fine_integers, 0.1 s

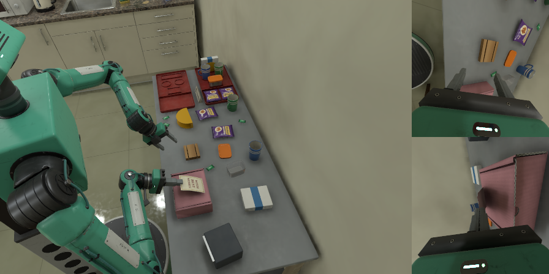R 428 -104 132, 89 -25 -37, -36 9 -93, 0. L 461 118 140, 48 -10 -87, 84 -23 49, 68. Base. Camera 308 -707 1045, 27 63 -73, 90 -44 -5
42799,-10393,13212,-13108,17124,-11682,11,46083,11758,13980,21540,16571,4624,6785,0,0,0

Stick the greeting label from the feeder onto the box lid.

41984,-10285,11341,-13138,17086,-11649,0,46074,11722,13997,21546,16572,4637,6785,4,18,2
